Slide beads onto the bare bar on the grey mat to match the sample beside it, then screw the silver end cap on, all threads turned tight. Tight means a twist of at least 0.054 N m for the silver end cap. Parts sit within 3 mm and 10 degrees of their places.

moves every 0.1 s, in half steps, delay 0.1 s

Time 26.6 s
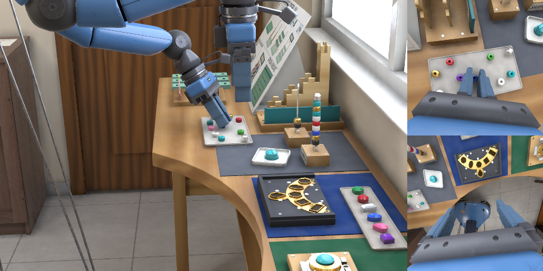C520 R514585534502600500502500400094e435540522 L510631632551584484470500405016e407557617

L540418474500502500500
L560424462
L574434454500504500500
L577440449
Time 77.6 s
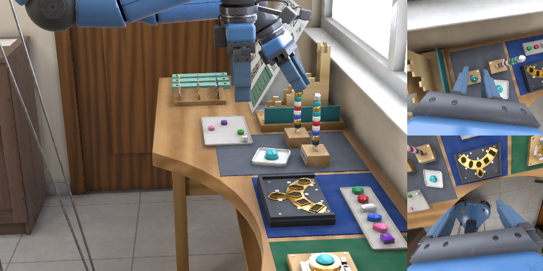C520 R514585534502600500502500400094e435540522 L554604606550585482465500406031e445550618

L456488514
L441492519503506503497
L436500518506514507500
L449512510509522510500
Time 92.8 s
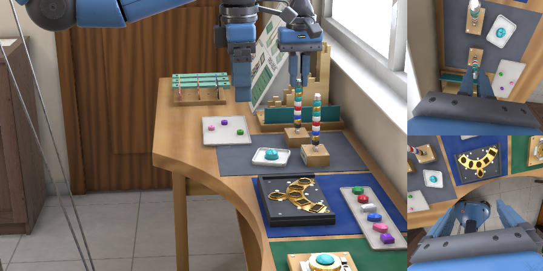C520 R514585534502600500502500400094e435540522 L551603607500600500401500514015e473532613

L498498501500600500500
L498498501500602500500
L498498501500604500500
L500498500500602500500
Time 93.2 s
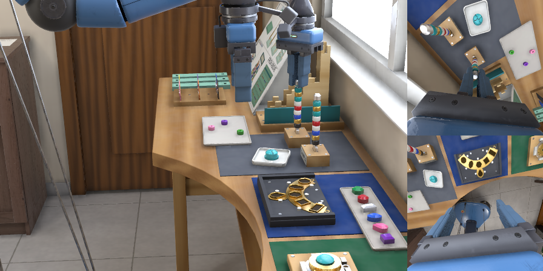C520 R514585534502600500502500400094e435540522 L551603607500600500439500579015e472533613

L500500500500602500500
L498500501500602500500
L498498501500602500500
L500498500500602500500
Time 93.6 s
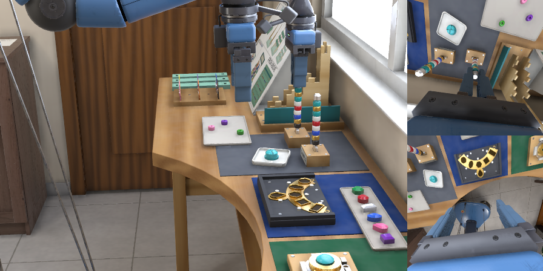C520 R514585534502600500502500400094e435540522 L551603607500600500512500599015e472533613

L500498500500602500500
L500498500500602500500
L500498500500604500500
L500498500500604500500
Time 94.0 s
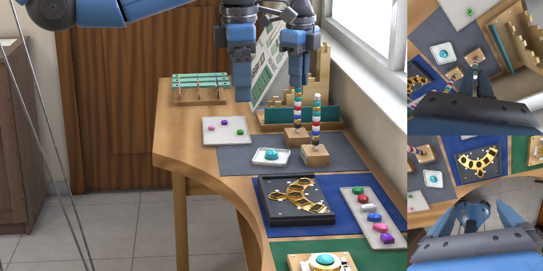C520 R514585534502600500502500400094e435540522 L551603607500600500578500562015e473532613

L500498500500602500500
L500498500500602500500
L500498500500602500500
L500498500500602500500
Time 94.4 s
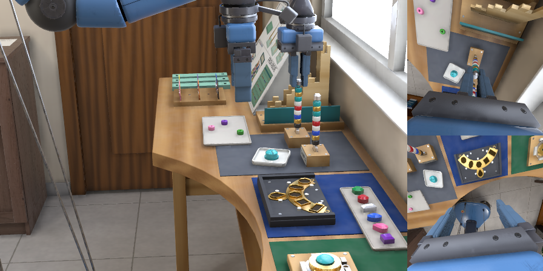C520 R514585534502600500502500400094e435540522 L551603607500600500599500489015e473532613

L500498500500602500500
L498498501500602500500
L498500501500602500500
L500500500500602500500
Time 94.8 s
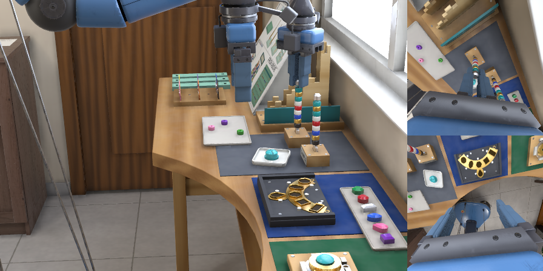C520 R514585534502600500502500400094e435540522 L551603607499600500563501423015e473532613

L500498500500596500500
L500498500500560500500
hold
hold
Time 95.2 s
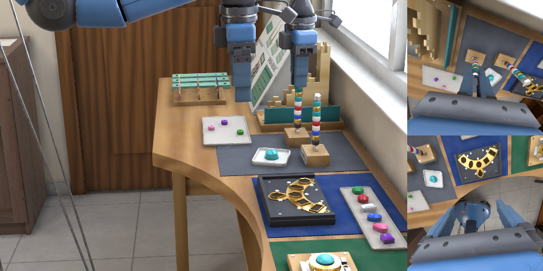C520 R514585534502600500502500400094e435540522 L551603607499600500513500401015e473532613

L498498501500500500500
hold
L500500500500500500510
L500500500500500500508
hold
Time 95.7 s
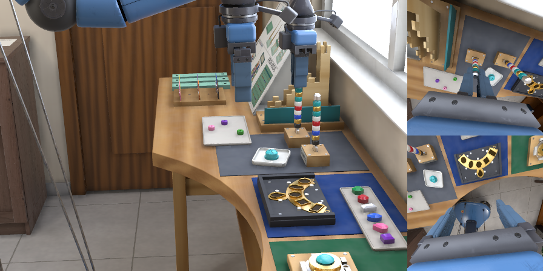C520 R514585534502600500502500400094e435540522 L551603607499600500513500401019e473532613

hold
L498498501500492500500
L498498501500456500500
L500500500500420500500
